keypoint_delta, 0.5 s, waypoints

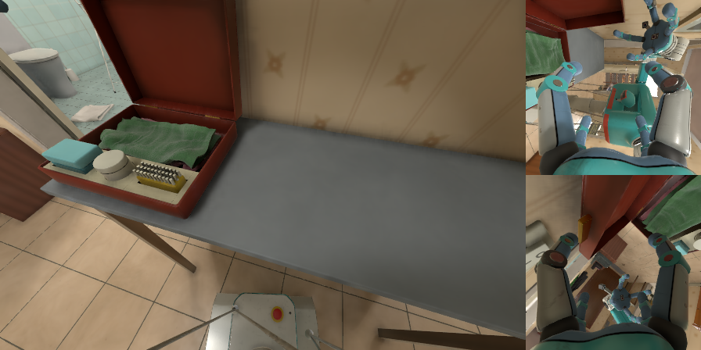R -198 -35 364, -61 71 36, -45 7 -89, 120, tips 0 -67 123, 66 0 123, 0 67 123, -67 0 123. L -358 -10 283, 98 17 -10, 19 -70 68, 110, tips 0 61 123, 61 0 123, 0 -62 123, -62 0 123. Base. Head 2 50. Camera 1073, 0 77 64, 100 0 0

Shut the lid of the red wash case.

R505525515502500504498500496i500500500m500500501r500500501 L500500500501497503499503497t500500500i500500500m500500500r500500500 B499500500
